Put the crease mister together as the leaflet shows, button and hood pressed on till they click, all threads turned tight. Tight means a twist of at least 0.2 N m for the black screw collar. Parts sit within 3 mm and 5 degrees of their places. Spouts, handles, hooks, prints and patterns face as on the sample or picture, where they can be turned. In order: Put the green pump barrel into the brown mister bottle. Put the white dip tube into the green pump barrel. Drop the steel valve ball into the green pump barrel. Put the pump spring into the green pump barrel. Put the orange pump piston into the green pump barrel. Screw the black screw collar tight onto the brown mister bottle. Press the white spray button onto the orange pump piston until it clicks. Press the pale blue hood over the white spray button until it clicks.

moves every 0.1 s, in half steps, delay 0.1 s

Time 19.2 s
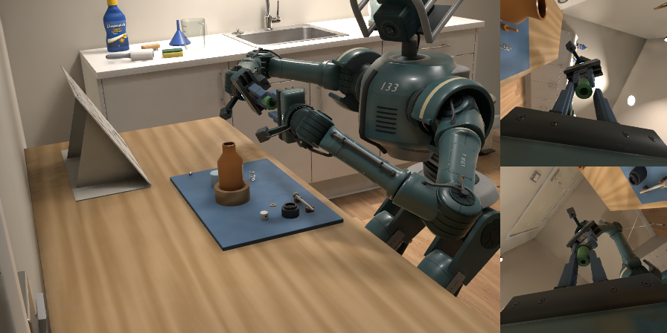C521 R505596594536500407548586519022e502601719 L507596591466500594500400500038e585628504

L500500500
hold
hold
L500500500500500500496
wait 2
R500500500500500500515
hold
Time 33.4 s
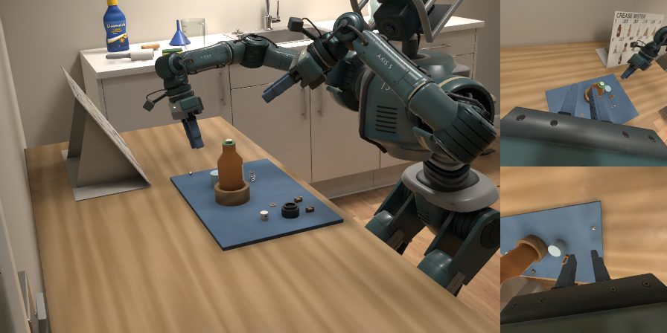C521 R456636625516598491452516586028e496583687 L504581557425565513517500599022e586587502

R473548500517478536500e501496493 L523456465496500478500
R487528500507488519500e502494499 L513476480
Re501498502 L505492496500500496500
hold
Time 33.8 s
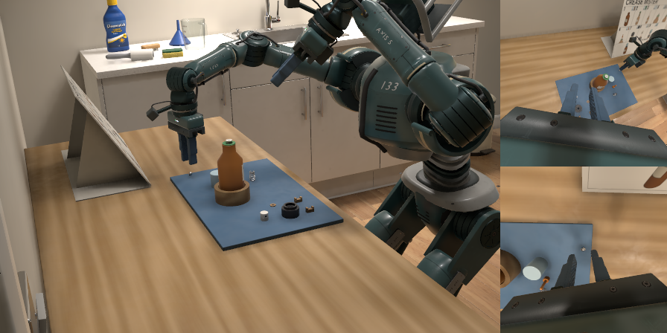C521 R452642625500600500442500582028e497582686 L508575552432573511517501599022e586583504

hold
R502500499500500500500
R502500499
R500508500
R500522500
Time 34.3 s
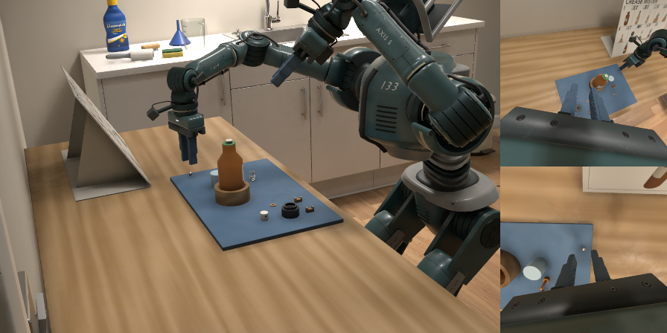C521 R452642625500600500442500582028e497582686 L508575552433573512517500598022e585583504

R500534500502502499490
R500540500
R499536498
R500528500
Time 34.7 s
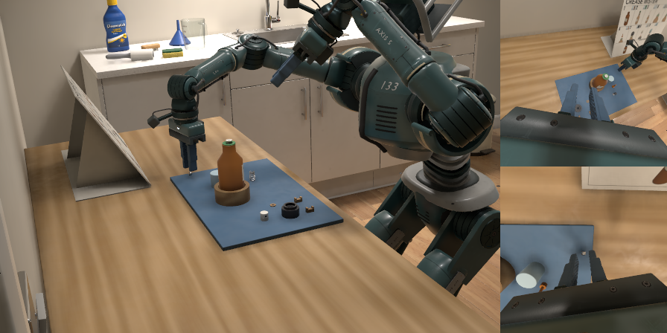C521 R452649625500600500443500582018e495585686 L508575552432573512517500598022e585583504

R500516500
hold
hold
R500504500500500500489
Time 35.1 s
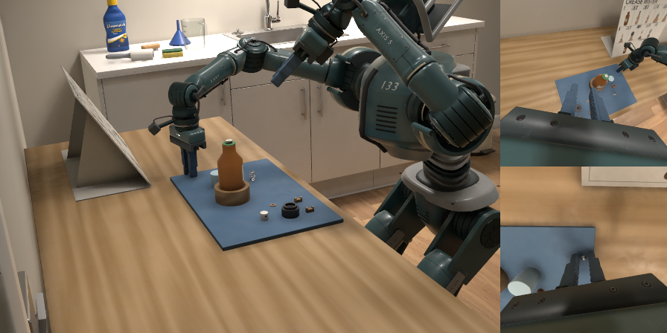C521 R452652625500600500443500582018e495586686 L508575552432573512517500598022e585583504

hold
hold
hold
hold
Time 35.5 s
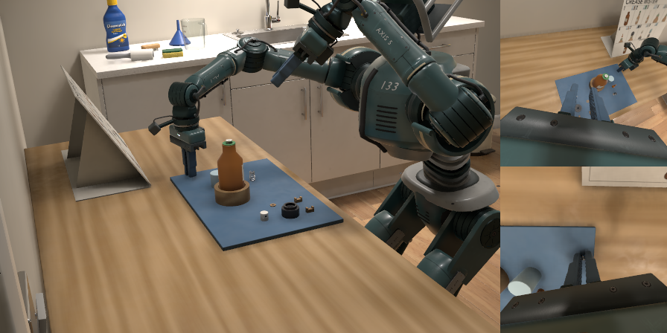C521 R452652625500600500443500582008e495586686 L508575552432573512517500598022e585583504

R500504500500500500497
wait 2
R502490499
R505470496
R510440484
R519418471
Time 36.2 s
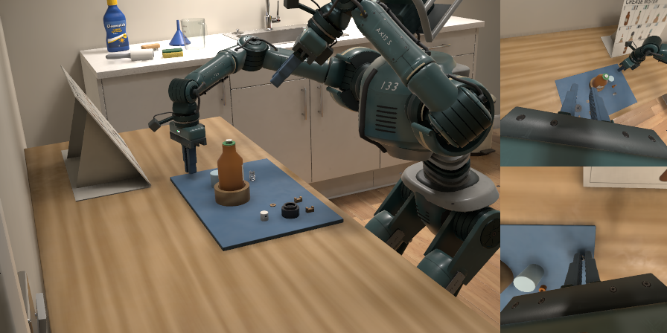C521 R453646624500600500443500582008e496583685 L507575552433573512517500598022e585583504

R529410455
R537412444e519454457
R544418434
R550424429
